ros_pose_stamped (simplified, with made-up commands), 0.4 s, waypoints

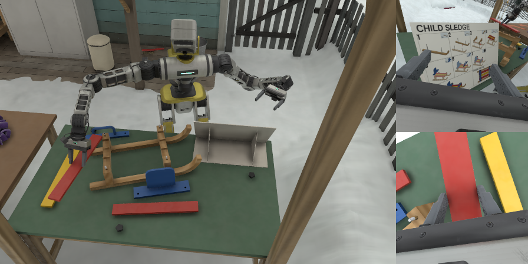R 503 -599 174, 44 -20 -87, -41 -91 0, 55. L 317 404 264, 59 -78 -19, -80 -60 -3, 110. Base. Camera 1550 -228 1318, -70 15 -69, 18 98 2
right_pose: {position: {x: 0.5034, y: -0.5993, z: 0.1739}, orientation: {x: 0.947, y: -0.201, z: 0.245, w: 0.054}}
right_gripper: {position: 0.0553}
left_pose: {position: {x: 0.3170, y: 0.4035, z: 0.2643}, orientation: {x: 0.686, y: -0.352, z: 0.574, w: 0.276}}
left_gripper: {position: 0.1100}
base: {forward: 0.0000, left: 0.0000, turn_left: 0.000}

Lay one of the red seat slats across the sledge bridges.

right_pose: {position: {x: 0.4365, y: -0.4924, z: 0.1888}, orientation: {x: 0.880, y: -0.402, z: 0.230, w: 0.105}}
right_gripper: {position: 0.0453}
left_pose: {position: {x: 0.3168, y: 0.4037, z: 0.2642}, orientation: {x: 0.686, y: -0.351, z: 0.575, w: 0.276}}
